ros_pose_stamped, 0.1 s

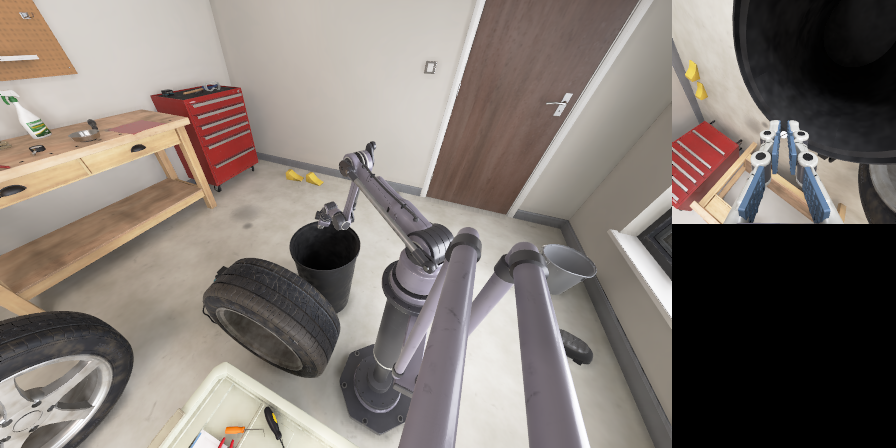R 497 -374 632, 44 -35 -83, -22 85 -48, 8. Camera 37 403 1396, 33 -69 -64, -90 -43 0
pose: {position: {x: 0.4966, y: -0.3735, z: 0.6321}, orientation: {x: -0.164, y: 0.942, z: -0.222, w: 0.192}}
gripper: {position: 0.0078}

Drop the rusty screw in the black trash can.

pose: {position: {x: 0.4892, y: -0.3904, z: 0.6221}, orientation: {x: -0.143, y: 0.942, z: -0.224, w: 0.206}}
gripper: {position: 0.0000}
